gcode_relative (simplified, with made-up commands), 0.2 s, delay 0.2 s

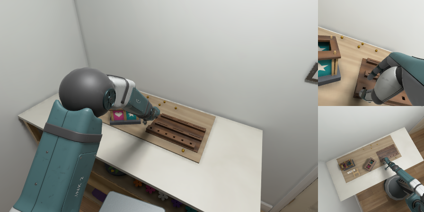R 64 -639 101, 30 -15 -94, -45 -89 -1, 16, tips 15 25 125, 16 68 126, 6 43 74. Base. Camera -150 -7 724, 20 -76 -62, -96 -28 4

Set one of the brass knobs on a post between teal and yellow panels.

G91 G1 X0.0 Y0.0 Z0.0 A0.0 B0.0 C0.0 S16.3
M100 (base) 37.4 -1.9 -6.3
